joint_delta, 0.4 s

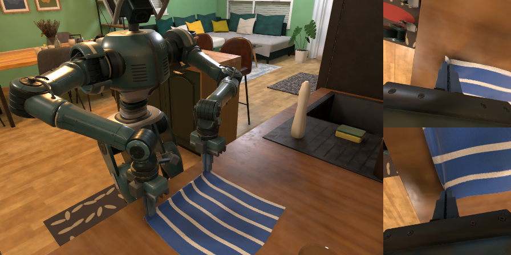R joints 96 53 -114 89 -85 71 -60, 496 -322 34, 0 1 -100, 100 7 0, 2. L joints 75 -1 -83 68 -107 91 -17, 476 -68 35, -1 1 -100, 100 8 0, 2. Torso joints 429. Camera 968 -625 566, -63 63 -46, 71 70 -2

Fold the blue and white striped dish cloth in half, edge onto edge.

R543551504587489540546498 L517517512573517533541502
